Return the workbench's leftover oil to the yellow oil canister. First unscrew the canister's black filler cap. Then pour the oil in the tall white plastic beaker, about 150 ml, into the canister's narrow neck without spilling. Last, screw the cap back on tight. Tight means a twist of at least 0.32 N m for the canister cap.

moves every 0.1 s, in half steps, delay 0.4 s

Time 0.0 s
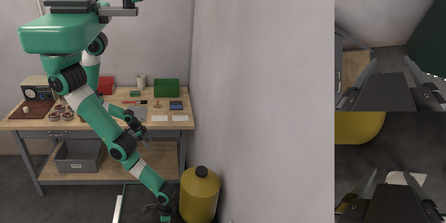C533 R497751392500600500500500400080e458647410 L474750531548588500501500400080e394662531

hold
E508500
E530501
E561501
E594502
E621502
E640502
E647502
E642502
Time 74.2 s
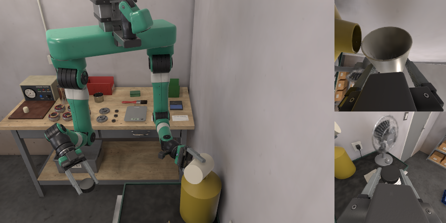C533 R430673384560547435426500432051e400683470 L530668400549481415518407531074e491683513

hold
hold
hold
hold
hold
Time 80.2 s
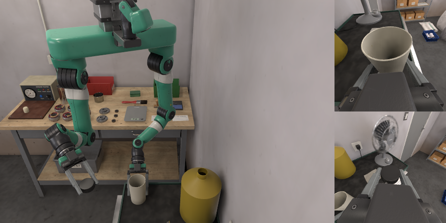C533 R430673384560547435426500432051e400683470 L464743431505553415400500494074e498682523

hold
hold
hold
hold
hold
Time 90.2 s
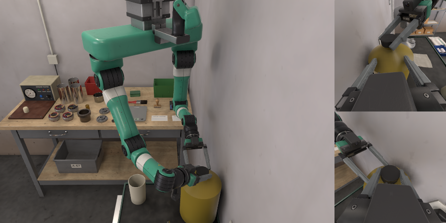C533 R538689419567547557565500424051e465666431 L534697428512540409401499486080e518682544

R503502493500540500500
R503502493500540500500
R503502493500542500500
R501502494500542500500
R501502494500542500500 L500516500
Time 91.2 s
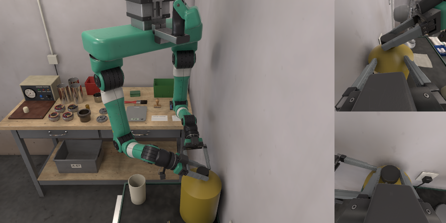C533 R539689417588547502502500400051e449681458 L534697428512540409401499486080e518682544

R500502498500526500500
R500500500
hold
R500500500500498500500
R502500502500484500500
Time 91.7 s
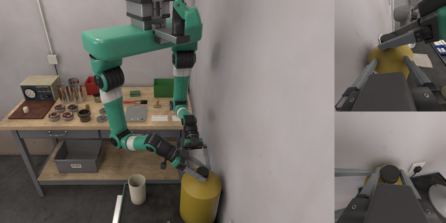C533 R539689415584547473470500405062e444682467 L534697428512540409401499486080e518682544

R503500506500468500500
R503500506500458500500
R501500508500456500500
R501498506500456500500
R499498506500456500500
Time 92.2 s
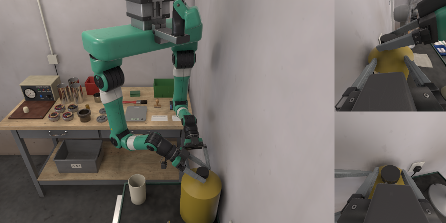C533 R539689416585547476473500404066e444683468 L534697428512540409401499486080e518682544

R499500506500454500500
R497500507500454500500
R497500507500456502500
R497498507500456502500
R497500507500456502500
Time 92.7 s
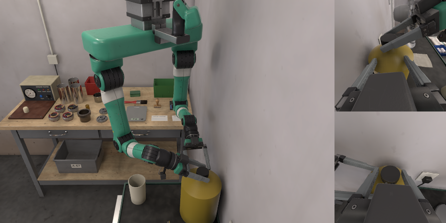C533 R540689417588547507509500400066e449681458 L534697428512540409401499486080e518682544

R497500507500456500500
R497502507500456500500
R497502505500456500500
R495500505500456502500
R495500505500456502500
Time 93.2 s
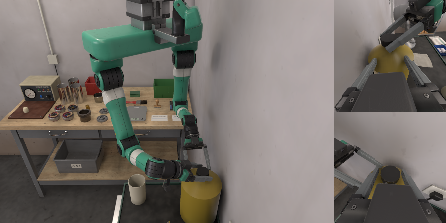C533 R539689419579547539544500410066e457675444 L534697428512540409401499486080e518682544

R495500505500456502500
R495500505498458500500
R496500503498472500500
hold
R498502500500498502500
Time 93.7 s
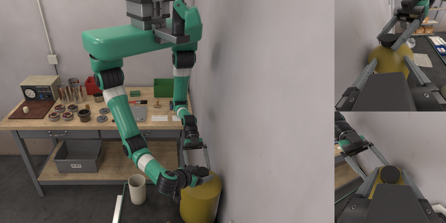C533 R538689420560546565573500432066e466663429 L534697428512540409401499486080e518682544

hold
hold
hold
hold
R498500498
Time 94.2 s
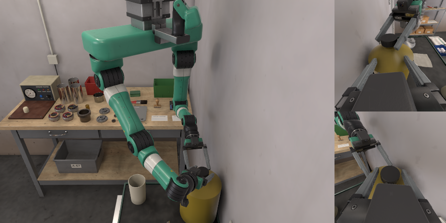C533 R538689420549547574583500445066e473652422 L534697428512540409401499486080e518682544

R497500496500500500460
R497500496500500500460
R500500498500500500460
R500500500500500500460
R500500500500500500490
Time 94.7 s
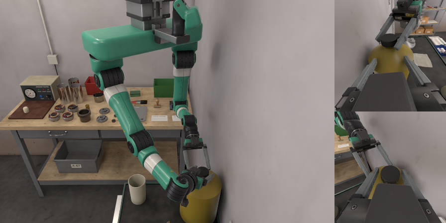C533 R538689420549547574583500445066e473652422 L534697428512540409401499486080e518682544

R500500500500500500490
R500500500500502500490
R502500498500516500500
R504500497500532500500
R505500495500542500500
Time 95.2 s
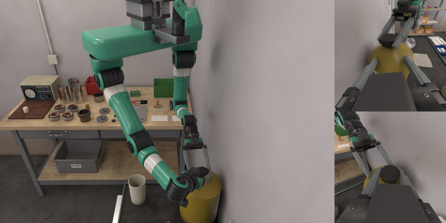C533 R538689420549547574583500445051e473652422 L534697428512540409401499486080e518682544

R505500495500544500500
R505500495500544500500
R505500495500546500500
R503500495500544500500
R503500495500544500500
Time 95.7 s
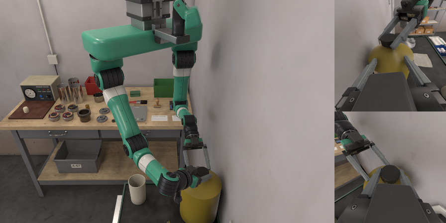C533 R538689419563547562570500429051e467662428 L534697428512540409401499486080e518682544

R503500495500544500500
R503500493500544500500
R503500493500542500500
R503500493500542500500
R503500493500544500500
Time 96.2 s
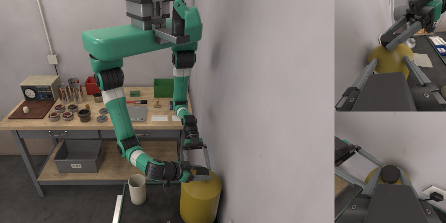C533 R539689418581547535540500408051e457674442 L534697428512540409401499486080e518682544

R501500494500544500500
R501500494500544500500
R501500494500542500500
R501500494500542500500
R499500496500540500515
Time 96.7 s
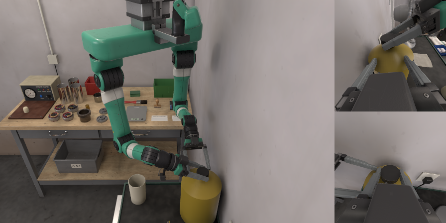C533 R539689416588547504504500400051e450680457 L534697428512540409401499486080e518682544

R500500498500528500500
hold
hold
R500502500500496500500
R500502502500482500500
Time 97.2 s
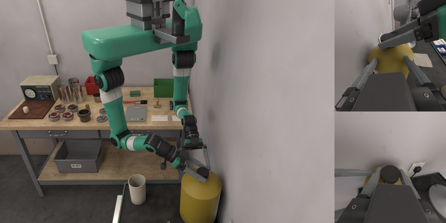C533 R539689415584547473470500405060e444682467 L534698428512541409401499486080e518682544

R501502504500468500500
R501500506500458502500
R501500508500456500500
R501498506500456500500
R499500506500456500500
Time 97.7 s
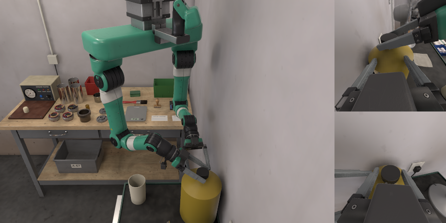C533 R539690415585547476473500404066e444683467 L534698428512541409401499486080e518682544

R499500506500454500500
R499500506500454500500
R499498506500456500500 L500512500
R497498507500456502500
R497500507500456502500
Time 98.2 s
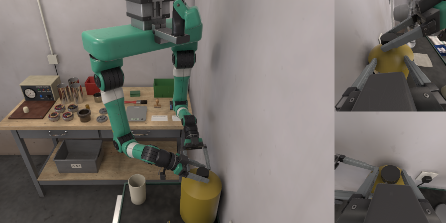C533 R539690417588547507509500400066e449681458 L534698428512541409401499486080e518682544

R497500507500456502500
R497502507500456500500
R495502505500456500500
R495500505500456502500
R495500505500456502500
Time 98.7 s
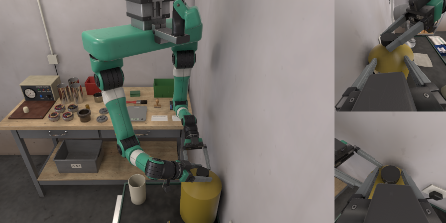C533 R539689418579547539544500410066e457675443 L534698428512541409401499486080e518682544

R495500505498456502500
R494500503498458500500
R496500503500472500500
hold
hold
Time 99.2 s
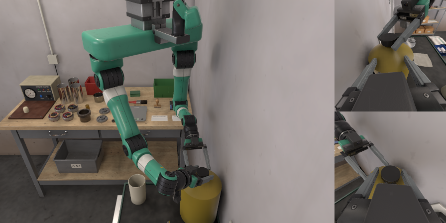C533 R538690419560546565573500432066e466663429 L534698428512541410401499486080e518682544

hold
hold
R498502498
hold
R500500498500500500460
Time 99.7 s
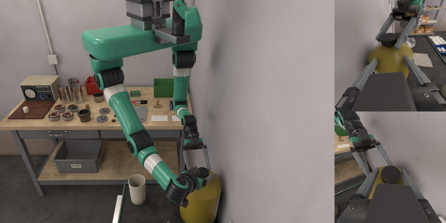C533 R538689420549546574583500445066e473652421 L534698428512541410401499486080e518682544

R500500498500500500460
R500500500498500500460
R498500500500500500460
R498500500500500500490
R498500500500500500490
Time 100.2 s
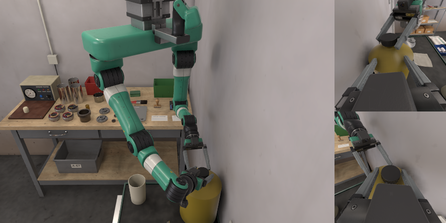C533 R537690420549547574583500445059e473652421 L534698428512541410401499486080e518682544

R500502500500508502490
R502502498500524502500
R504502497500538500500
R504502497500544500500
R504502497500544500500
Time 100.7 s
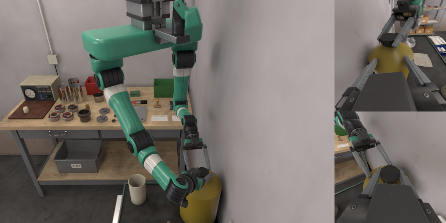C533 R538690419550547573583500444050e473652421 L534698428512541410401499487080e518682544

R501500496500544500500
R501500496500544500500
R501500496500544500500
R501500496500544500500
R501500496500544500500
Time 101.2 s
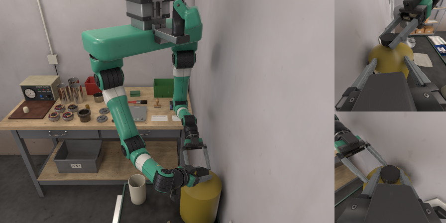C533 R539690418569547555562500422050e464666432 L534698428512541410401499487080e518682544

R501500496500544500500
R501500496500544500500
R501502496500544500500
R499502496500544500500
R499502496500544500500
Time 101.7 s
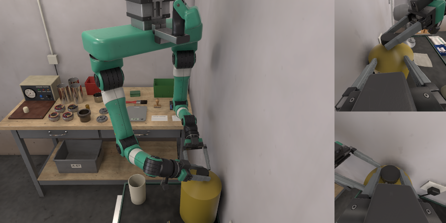C533 R539690417584547526530500405050e455676446 L534698428512541410401499487080e518682544

R499502496500544502500
R497502496500544502500
R497502496500544500500
R498500498500534500516
R498500500500518500500
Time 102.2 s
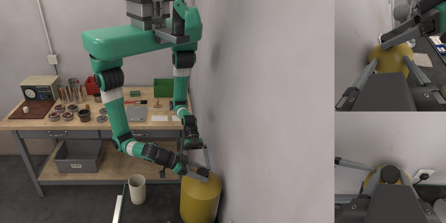C533 R539690415588547494493500400050e448681460 L534698428512541410401499487080e518682544

hold
hold
R500502500500492500500
R500502502502478502500
R501500504500466502500
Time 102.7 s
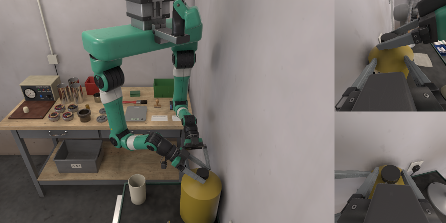C533 R539690415584547471467500405066e444683468 L534698428512541410401499487080e518682544

R501498506500460500500
R501500506500458500500
R501500506500458500500
R501500506500458500500
R499500506500458500500
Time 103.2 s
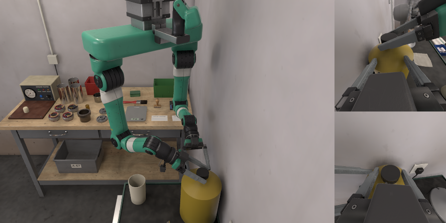C533 R539690415587547484482500402066e445682466 L534698428512541410401499487080e518682544

R497500507500458500500
R497500507500458500500
R499500506500460500500
R499500504500460502500
R497500505500460502500
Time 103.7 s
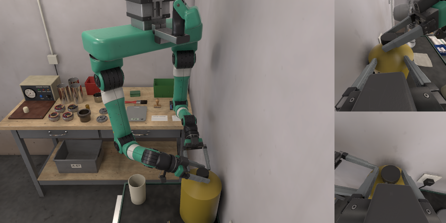C533 R539690417587547514516500401066e451680455 L534698428512541410401499487080e518682544

R495500505500458502500
R495500505500458500500
R497500505500458500500
R497500505500460500500
R497500505500460502500
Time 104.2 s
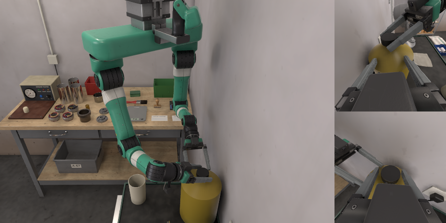C533 R539690418578547542548500412066e458674441 L534698428512541410401499487080e518682544

R494502503498460502500
R494502503498458502500
R495500505500466500500
hold
hold
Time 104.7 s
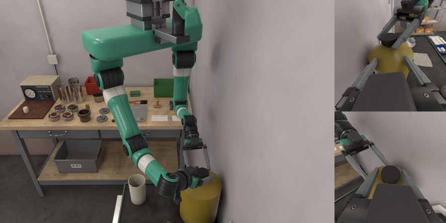C533 R538690419559546566575500433066e467662428 L534698428512541410401499487080e518682544

R498502500498500502500
hold
hold
hold
hold
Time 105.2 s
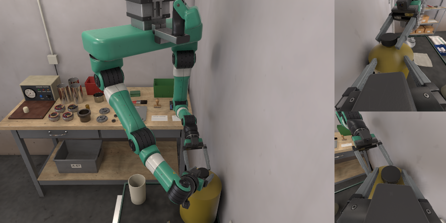C533 R537690420546546576586500448066e475648419 L534698428512541410401499487080e518682544

R499500496 L500514500
R501500494500500500460 L500516500
R501498496500500500460
R502498498500500500460
R500500500500500500490
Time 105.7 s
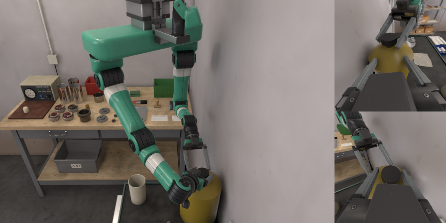C533 R537690420546547575586500448066e475648419 L534698428512541410401499487080e518682544

R500500498500502500490
R502502498500514500490
R503502495500528500500
R504500497500538500500
R504500497500540500500
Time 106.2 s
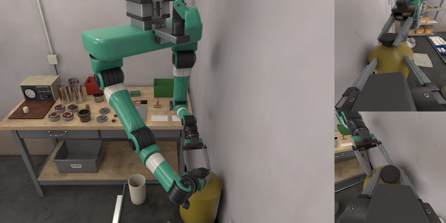C533 R537690419546547576586500448050e475646418 L534698428512540409401499486080e518681544

R504500497500540500500
R504500497500540500500
R504500497500540500500
R503500495500540500500
R503500495500540500500
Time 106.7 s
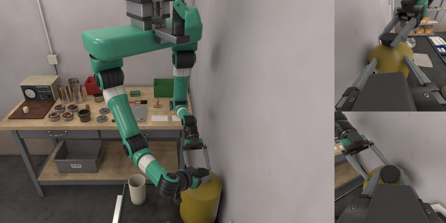C533 R538690418563547562570500429050e467661427 L534698428512540409401499486080e518681544

R503500495500540500500
R503500495500540500500
R501500496500540500500
R501500496500538500500
R501500496500538500500
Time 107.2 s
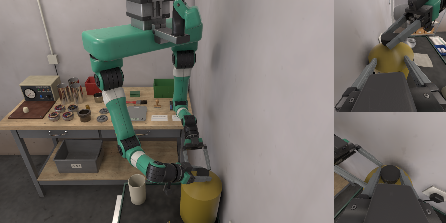C533 R539690417580547538543500410050e458673440 L534698428512540409401499486080e518681544

R502500498500534500500
R502500498500530500500
R502500498500526500500
R502500498500526500500
R502500498500526500500
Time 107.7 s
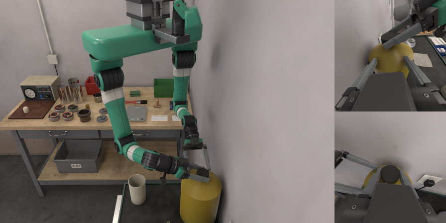C533 R539690416587547512513500401050e452679453 L534698428512540409401499486080e518681544

R502500498500524500500
R502500502500518500500
hold
hold
hold
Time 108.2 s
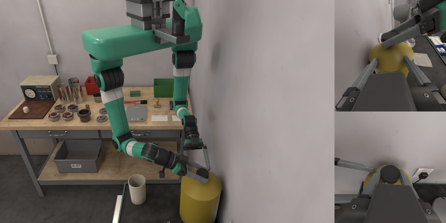C533 R539690414588547494493500400050e448681460 L534698428512541409401499487079e518681544

R505500503500514500500 L501514496
R504500501500522500500
L501516496
hold
hold
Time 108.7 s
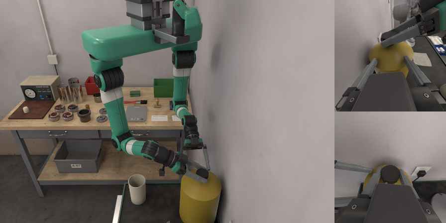C533 R539690414588547490489500401050e447682462 L534698429511541410401498487079e518681544

R505500505500506500500 L503510493
R505500505500506500530 L501504494
hold
L503504493
hold
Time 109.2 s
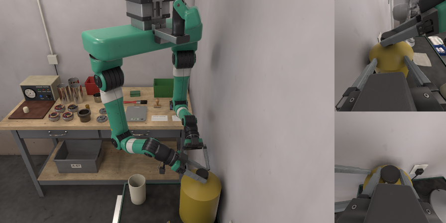C533 R539690414587547484482500402050e446682464 L534698429511541409401498487079e518681544

hold
hold
R496496499 L502500500
R482478501500496500500 L502488502
R464456504500492500500 L501470504500500498500
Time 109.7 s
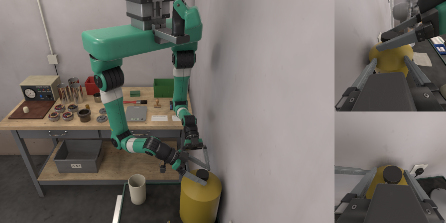C533 R539690415586547482480500402080e446682465 L534698428511542410401499487080e518682543

R454442505500490500500 L499456508495500497500
R451440508500488500500 L499452516491500497500
R451440508500488500500 L498450525488500498500
R453442507500488500500 L496448529486500498500
R468462505 L495448533484500499500
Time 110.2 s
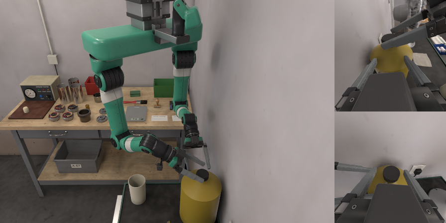C533 R535684415587547484482500402080e445682465 L534695428512542410401500487080e518682543

L495450533481500497500
R498498500 L496466525
hold
hold
hold
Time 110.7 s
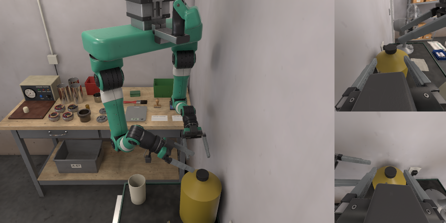C533 R525672416588547491490500401080e446682461 L533683435512532406401500487080e517680550

hold
hold
hold
L500502500
hold
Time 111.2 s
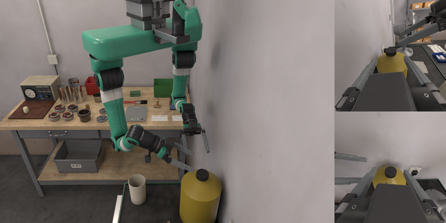C533 R525672416588547491490500401080e446682460 L533680437513528405401500487080e517679554

hold
hold
hold
hold
hold
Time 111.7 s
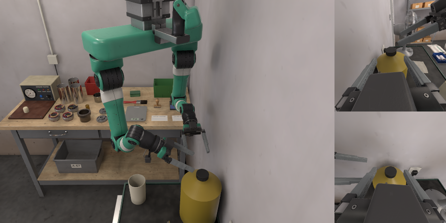C533 R525672416588547491490500401080e446682460 L533680437513528405401500487080e517679554

hold
hold
hold
hold
hold
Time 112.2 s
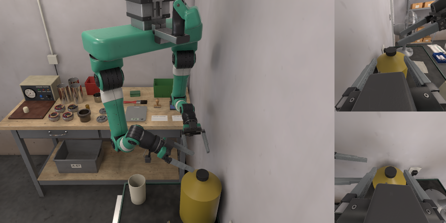C533 R525672416588547491490500401080e446682460 L533680437513528405401500487080e517679554

hold
hold
hold
hold
hold
